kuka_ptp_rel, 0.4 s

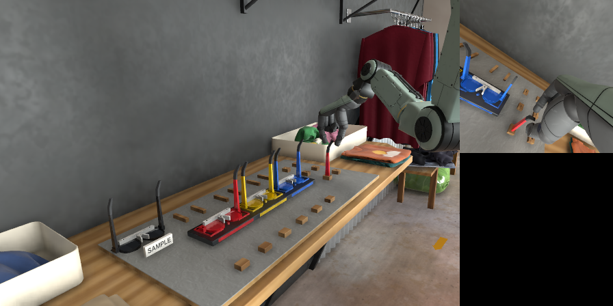R joints 24 8 107 24 -82 -35, 590 -118 158, 6 1 -100, 97 25 6, 14, tips 19 32 149, 20 79 150, 8 52 90, -13 48 79. Torso joints 774. Base. Camera -265 715 436, 86 -44 -26, -47 -88 -5

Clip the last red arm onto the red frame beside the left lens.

PTP_REL {A1 -0.79, A2 -0.53, A3 -5.46, A4 0.07, A5 5.80, A6 -1.78}
GRIP(14.7)
